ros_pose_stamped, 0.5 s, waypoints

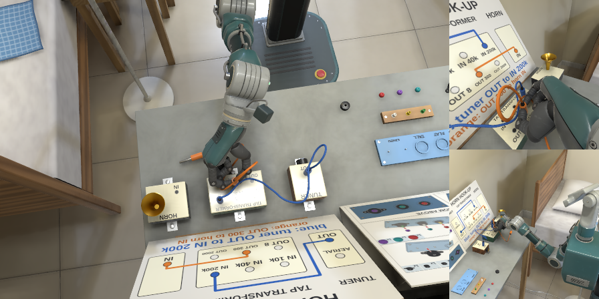R 636 -333 62, 66 21 -72, 31 -95 1, 2, tips 19 34 106, 18 58 109, 7 45 63, -10 43 56, -22 42 51. Camera 784 -353 835, -28 1 -96, 16 99 -3
pose: {position: {x: 0.6357, y: -0.3330, z: 0.0618}, orientation: {x: -0.916, y: -0.149, z: -0.368, w: 0.055}}
gripper: {position: 0.0024}
thumb: {thumb_x: 0.0187, thumb_y: 0.0336, thumb_z: 0.1065}
index: {index_x: 0.0183, index_y: 0.0575, index_z: 0.1085}
middle: {middle_x: 0.0065, middle_y: 0.0445, middle_z: 0.0633}
ring: {ring_x: -0.0102, ring_y: 0.0433, ring_z: 0.0561}
little: {little_x: -0.0221, little_y: 0.0418, little_z: 0.0512}

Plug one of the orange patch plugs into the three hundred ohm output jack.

pose: {position: {x: 0.6341, y: -0.3326, z: 0.0381}, orientation: {x: -0.917, y: -0.149, z: -0.366, w: 0.057}}
gripper: {position: 0.0000}
thumb: {thumb_x: 0.0205, thumb_y: 0.0546, thumb_z: 0.0935}
index: {index_x: 0.0232, index_y: 0.0376, index_z: 0.0945}
middle: {middle_x: 0.0065, middle_y: 0.0455, middle_z: 0.0623}
ring: {ring_x: -0.0102, ring_y: 0.0435, ring_z: 0.0557}
little: {little_x: -0.0218, little_y: 0.0418, little_z: 0.0513}
